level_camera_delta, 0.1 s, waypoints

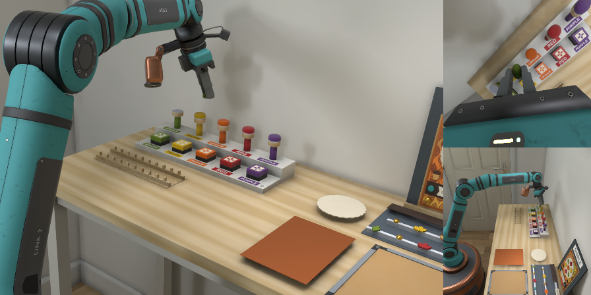R -15 408 1416, 31 94 12, 37 0 -93, 19. Base. Camera 1380, 2 37 93, 100 -5 0

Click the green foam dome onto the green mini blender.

R394516558500499500495 B500500500
